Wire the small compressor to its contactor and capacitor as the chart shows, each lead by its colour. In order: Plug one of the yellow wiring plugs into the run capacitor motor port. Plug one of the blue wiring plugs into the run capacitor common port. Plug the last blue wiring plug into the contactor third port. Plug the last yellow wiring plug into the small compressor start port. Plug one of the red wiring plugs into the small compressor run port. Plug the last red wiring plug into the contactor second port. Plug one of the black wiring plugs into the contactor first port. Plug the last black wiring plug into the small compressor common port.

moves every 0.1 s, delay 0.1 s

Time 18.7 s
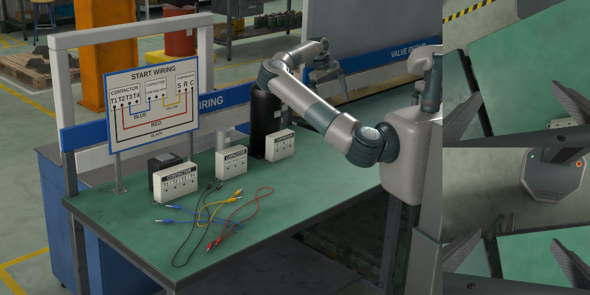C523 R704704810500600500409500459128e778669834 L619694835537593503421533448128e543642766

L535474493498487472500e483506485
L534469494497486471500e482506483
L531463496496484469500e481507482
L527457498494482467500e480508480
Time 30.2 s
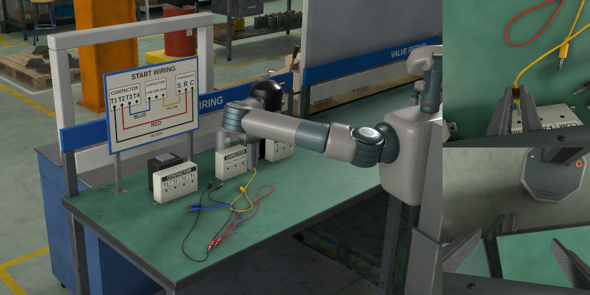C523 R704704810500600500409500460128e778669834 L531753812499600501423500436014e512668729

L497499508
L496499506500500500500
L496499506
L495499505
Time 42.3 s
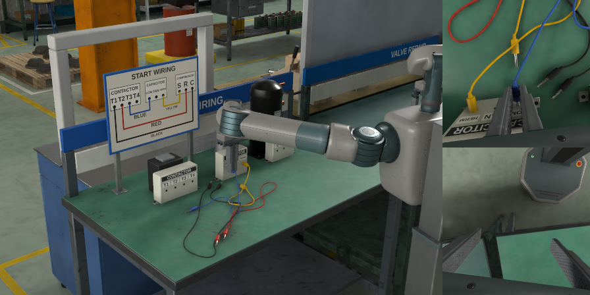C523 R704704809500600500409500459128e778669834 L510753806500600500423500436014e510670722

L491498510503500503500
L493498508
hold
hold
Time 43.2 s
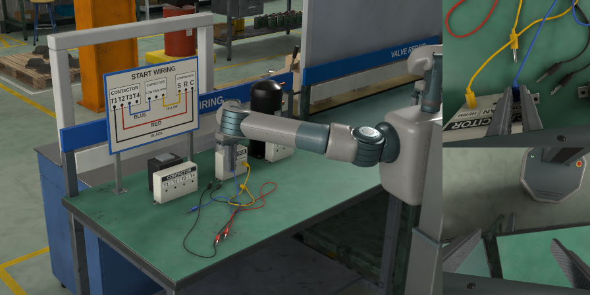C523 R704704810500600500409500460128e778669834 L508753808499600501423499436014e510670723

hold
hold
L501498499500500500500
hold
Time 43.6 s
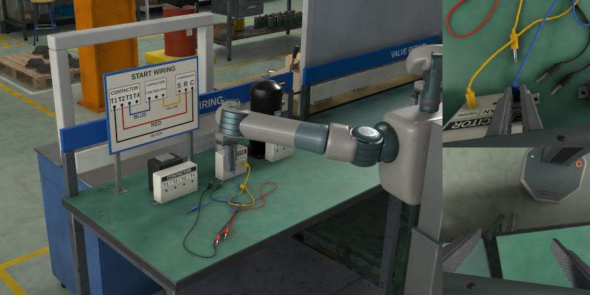C523 R704704810500600500409500460128e778668834 L508753808499600501423500436014e510670723

hold
hold
L502498498500500500513
hold
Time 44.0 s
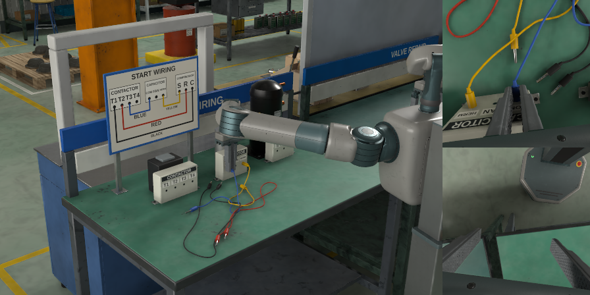C523 R704704810500600500409500460128e778668834 L508753808499600501423500436019e510670723

L501498498
L500491493
L499482484500499500500
L491477467500492500500
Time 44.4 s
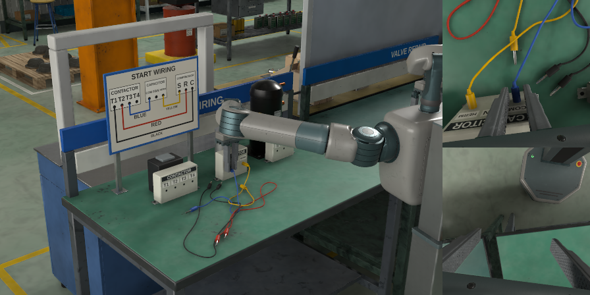C523 R704704810500600500409500460128e778668834 L509752806499600500423500436027e510670722

L480478450500482500515
L471485439500469499500
L467492437500459499500e494504445
L467497441500453499500e497504449
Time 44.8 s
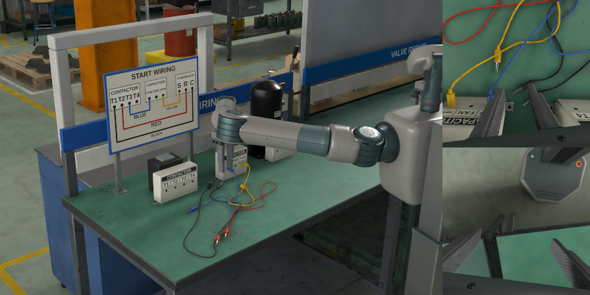C523 R704704809500600500409500459128e778668834 L502745790499600501440500420042e507669708

L469499445499450500500
L470499447499450500500
L471499448499450500500
L470499447500450500500
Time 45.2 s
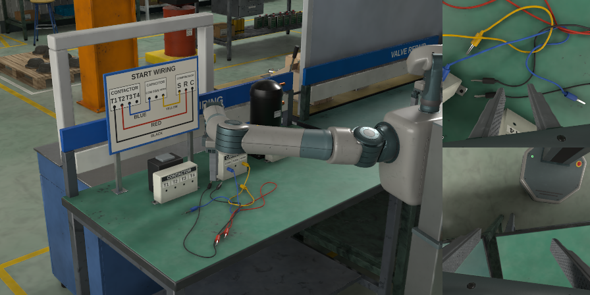C523 R704704810500600500409500460128e778669834 L490745772500600500494500400042e506671690

L468500444500450500500
L468502444500455500500
L470504446499462500500
L476509456499474500500
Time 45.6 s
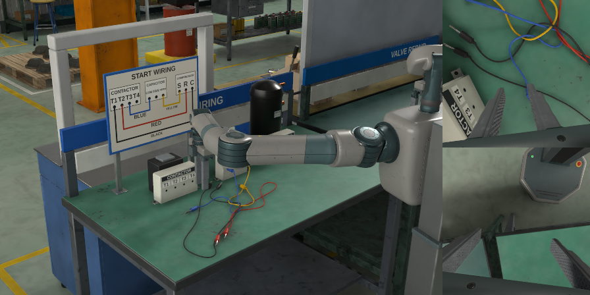C523 R704704809500600500409500459128e778669834 L479746753500600501549500413042e508675675

L483512469499484500500
L492510483
L497505493500497501500
hold
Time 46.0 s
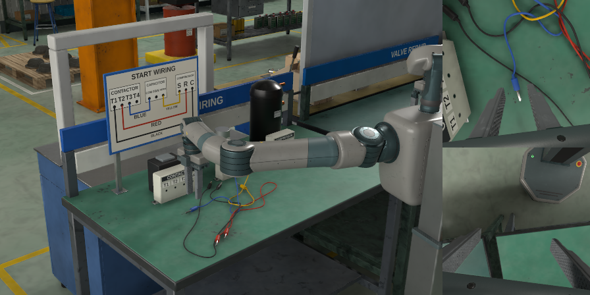C523 R704704809500600500409500460128e778669834 L473750743501600500565499424042e509678667

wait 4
L501498500
hold
hold
L502508501500496500487
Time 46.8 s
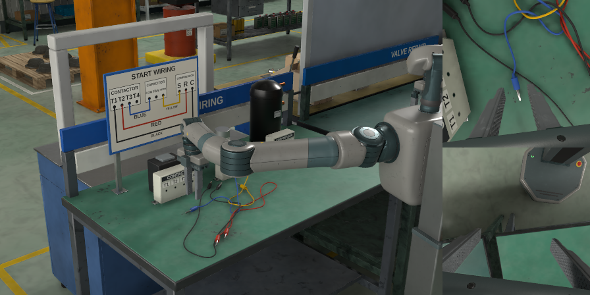C523 R704704809500600500409500459128e778669834 L473750743500600500565500424042e510679666

L502519502500492500500
L502528502500491500500
L501531501500492500500
L501527500
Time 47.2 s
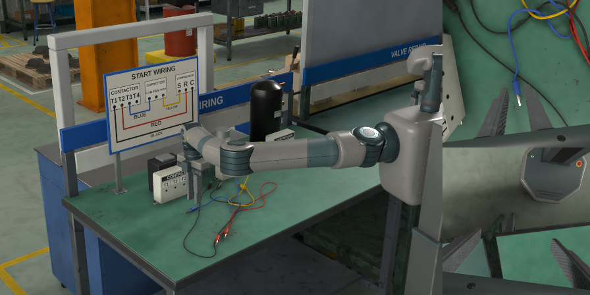C523 R704704809500600500409500459128e778669834 L473756744500600500571500429029e509679667

L502521500
L502511500
hold
L501500499
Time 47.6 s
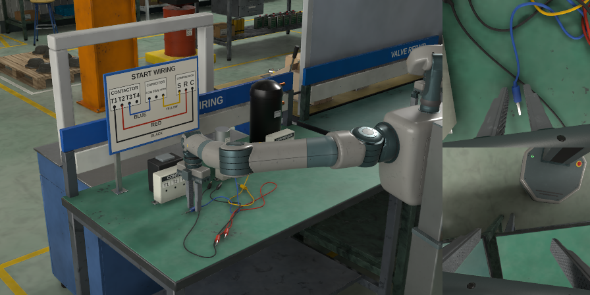C523 R704704809500600500409500459128e778669834 L473764744500600500573500432029e509680669

hold
L501499499500500500471
hold
hold
hold
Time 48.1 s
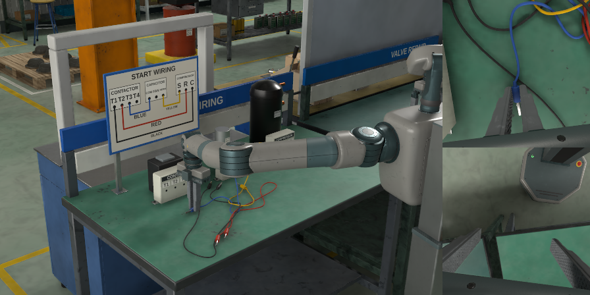C523 R704704809500600500409500460128e778669834 L473764744500600500573500432014e509680668

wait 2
L501489501500502500500
L501481503500506500500e500494503
L501475504500517500500e501493502
L502476504500529500500e500493504
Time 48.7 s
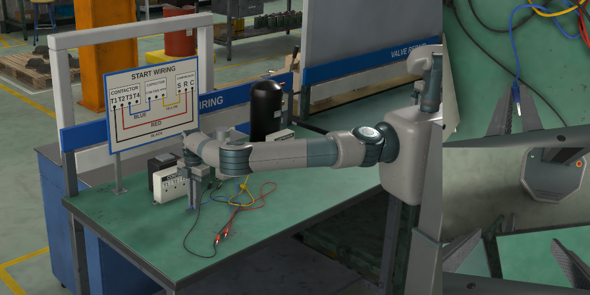C523 R704704809500600500409500460128e778669834 L473760745500600500570500429014e509680669

L502479504500538500500e500495502
L502482504500542500500e500496502
L502485503500543500500e499496504
L503486504500543500500
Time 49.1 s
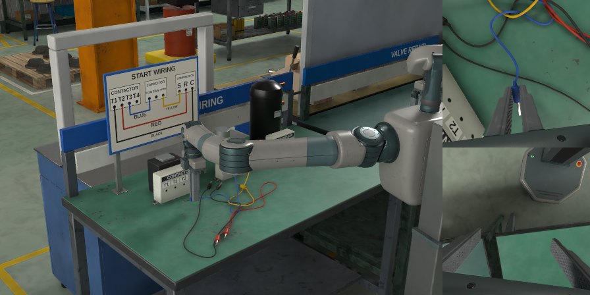C523 R704704809500600500409500460128e778669834 L473754746500600500533500406014e509678669

L503486505500543500500
L504487506500543500500
L505489508500544501500
L506492510500544501500
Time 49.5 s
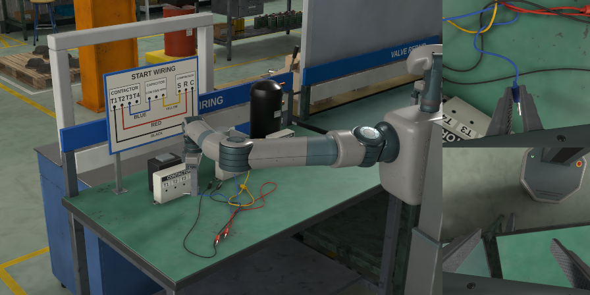C523 R704704809500600500409500459128e778668834 L474750748500600500483500401014e509677670

L506496513500544500500
L504500515500542500500
L500505520500536500500e496493523
L495509523500527500500
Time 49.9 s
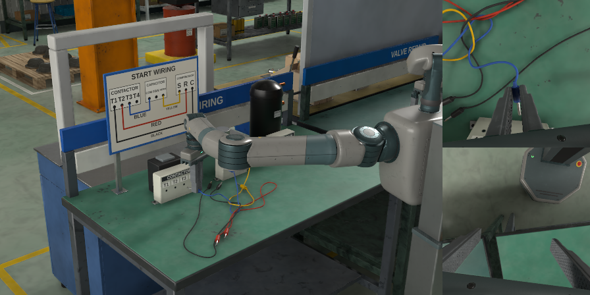C523 R704704809500600500409500460128e778668834 L475749752500600500437500422014e508676673

L491510523500516501500
L490510519
L492506512501503501500
hold
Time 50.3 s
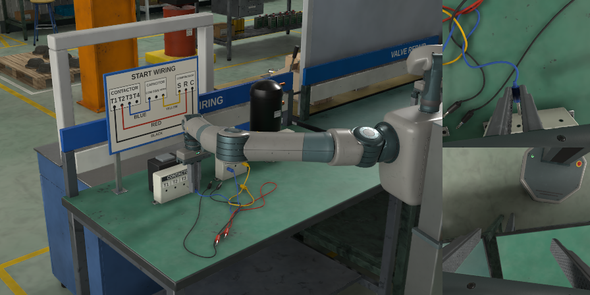C523 R704704810500600500409500460128e778669834 L472753760500600500424500436014e507675682

hold
hold
hold
hold
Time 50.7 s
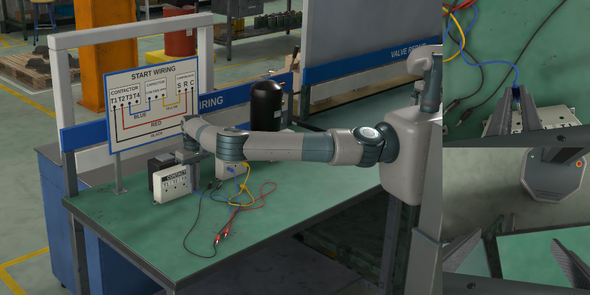C523 R704704809500600500409500459128e778669834 L472753761499600501423500436014e507675683

L501499503
L500499507
L498499509
L497499509
L497499507
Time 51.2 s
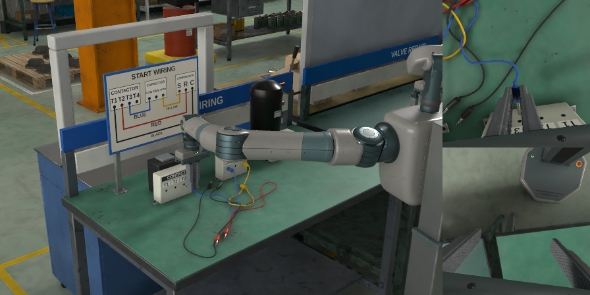C523 R704704809500600500409500460128e778669834 L471753763499600501423500436014e506674685

L497498506
L496498506
L496498506
hold
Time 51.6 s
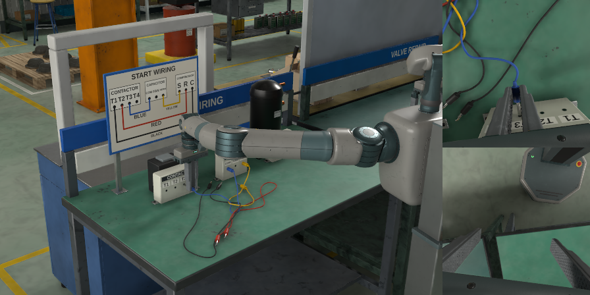C523 R704704809500600500409500459128e778669834 L470753766500600500423500436014e506674689

hold
hold
hold
L498499503
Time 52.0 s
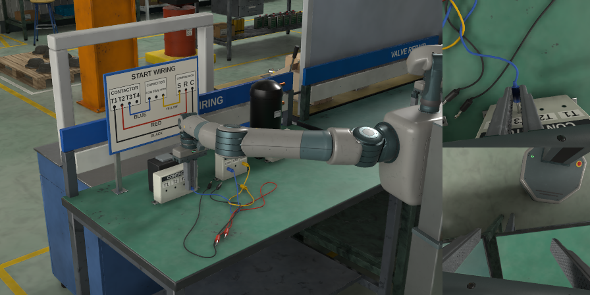C523 R704704809500600500409500459128e778669834 L469753766499600501423500436014e506674690

L495498507
L492498510
L491499512501500501500
L490499512502500502500
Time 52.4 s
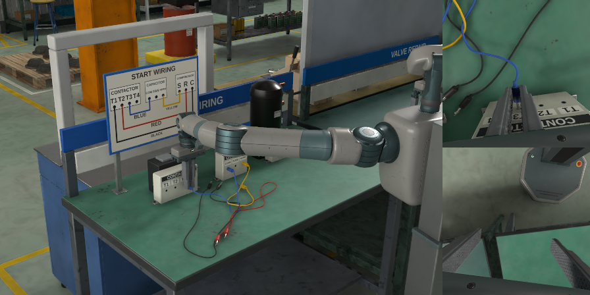C523 R704704809500600500409500459128e778669834 L467753768500600500423500436014e506674693

L491499511503500503500
L491499511
L492499510503500503500
hold
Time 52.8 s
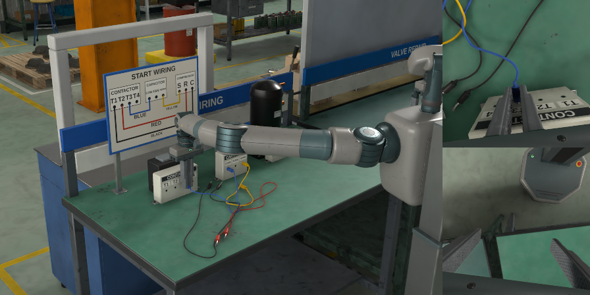C523 R704704809500600500409500459128e778669834 L466753770499600501423500436014e506674696

hold
L495498506
hold
hold
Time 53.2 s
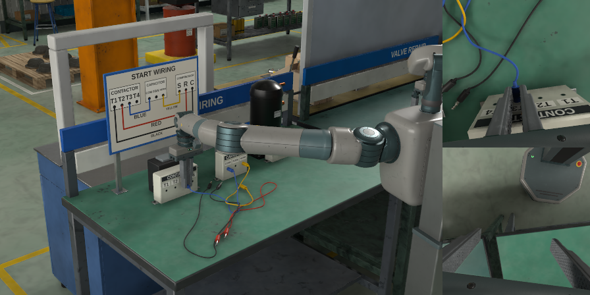C523 R704704809500600500409500459128e778669834 L465753771499600501423500436014e506674697

hold
L499498502502500501500
L502498499500500500500
L503498498
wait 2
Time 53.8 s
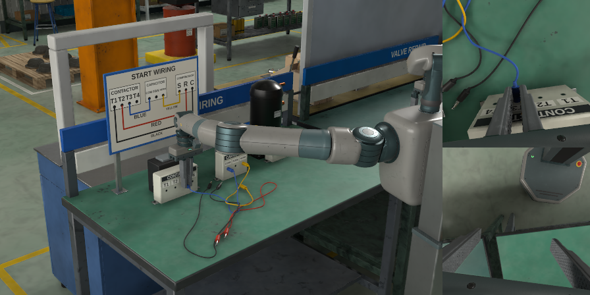C523 R704704810500600500409500460128e778669834 L465753771499600500423500436014e506674697

hold
L503498499500500500513
Le500496504
hold
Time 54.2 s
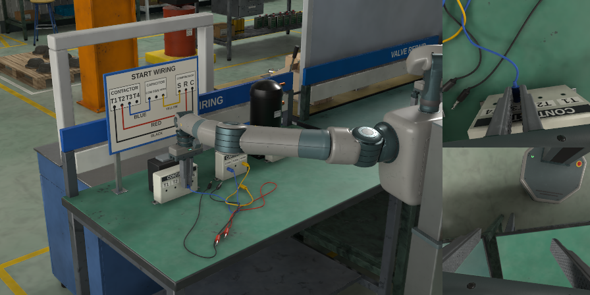C523 R704704810500600500409500460128e778669834 L465753771499600500423500436025e506674696

hold
L504495499
L509487498
L521480501
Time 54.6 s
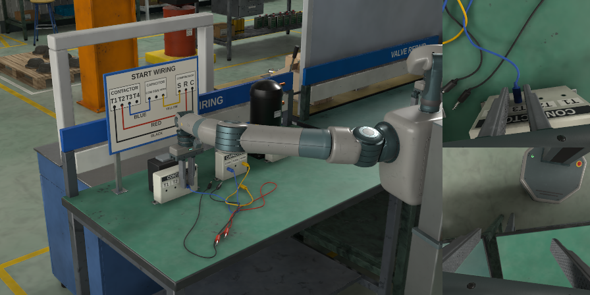C523 R704704809500600500409500459128e778668834 L466753771499600500423500436027e506673696

L537477507
L552481513500500500515
L561487519
L565494523e501492508
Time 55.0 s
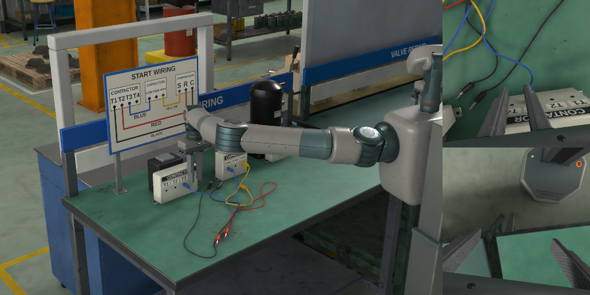C523 R704704809500600500409500460128e778668834 L476747772499600501423499436041e506671692

L567497525500499499500
L567499525
L566499524
L562502523
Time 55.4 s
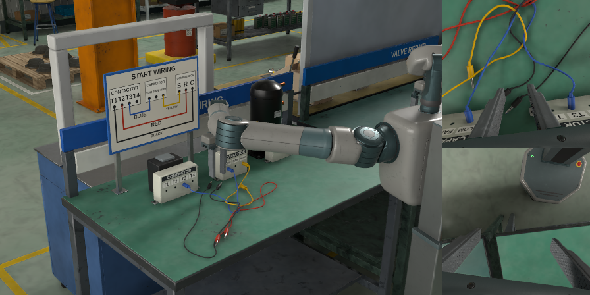C523 R704704810500600500409500460128e778669834 L498745780499600500424499435042e507669696

L555505520e502493527
L543508516e502495524
L530511510
L517510506500500499500
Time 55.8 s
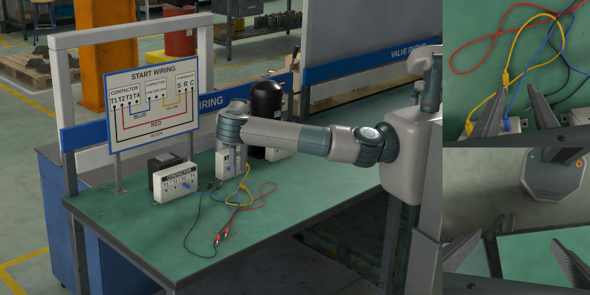C523 R704704810500600500409500459128e778669834 L517747787499600500424499435042e507667704

L508507502
hold
hold
hold
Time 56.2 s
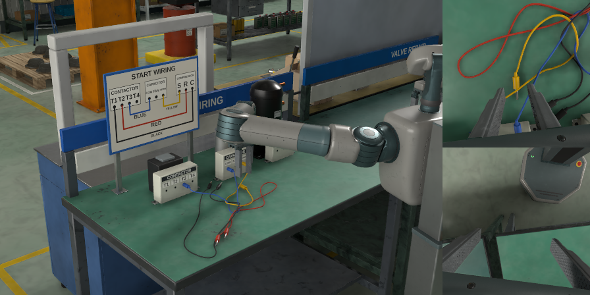C523 R704704810500600500409500459128e778669834 L521750789499600500424499435042e507667706

L503508496500502500480
L504518494500504500500
L505528493500506500500
L504531494500505500500
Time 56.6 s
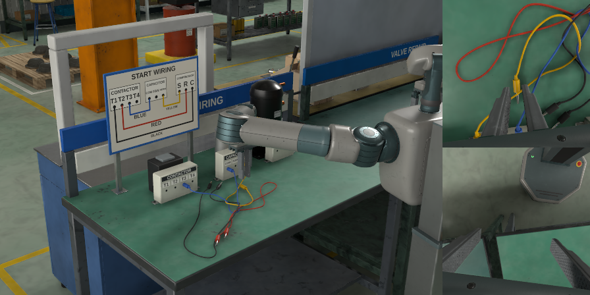C523 R704704810500600500409500460128e778669834 L522753788500600500422500437022e507668706

L503528496
L502522497500502500500
L502513499
hold
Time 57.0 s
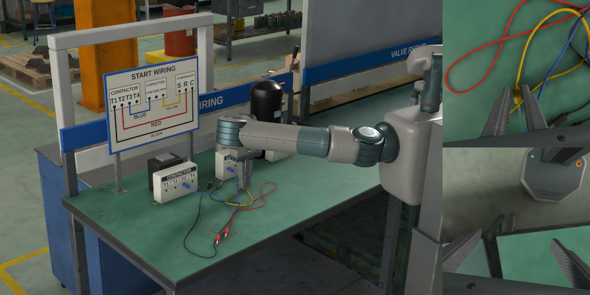C523 R704704810500600500409500460128e778669834 L523763787500600500420500440022e507672706

hold
hold
L500499499500500500478
hold
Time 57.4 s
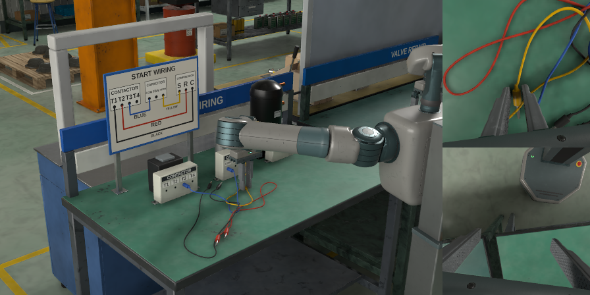C523 R704704810500600500409500460128e778669834 L523764787500600500419500441020e507673707

hold
hold
hold
hold
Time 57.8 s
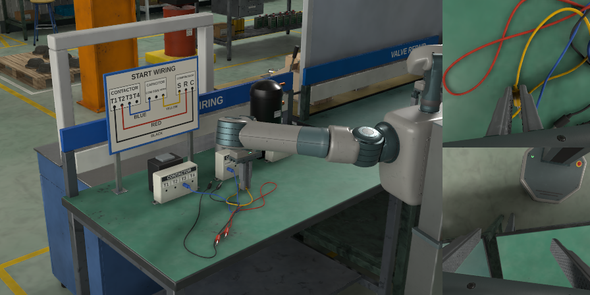C523 R704704810500600500409500460128e778669834 L523764787500600500419500441014e507673707

hold
L506495493497500498500
L511491486494500495500
L516485479489500491500e501492504
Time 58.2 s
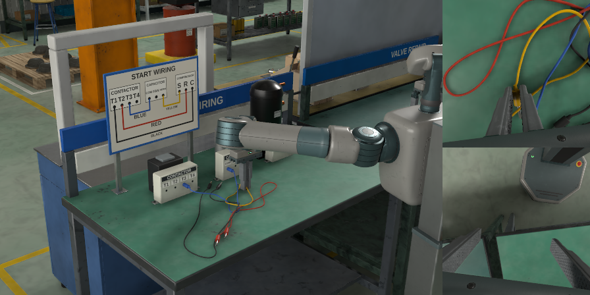C523 R704704810500600500409500460128e778669834 L524763785502600497419500441014e507673706

L518481476486500489500
L518479477485500488500
L516479481486500489500
L510484488490500493500
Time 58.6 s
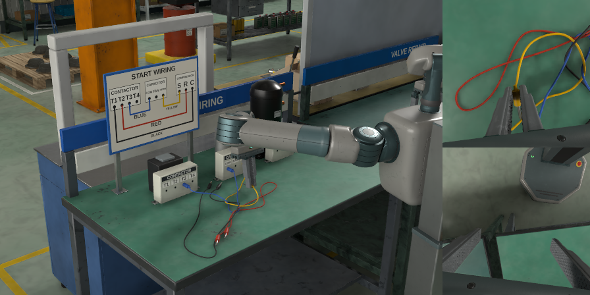C523 R704704810500600500409500460128e778669834 L529757778514597481420500441014e507670709

hold
L502497497498500499500
L501499498
hold
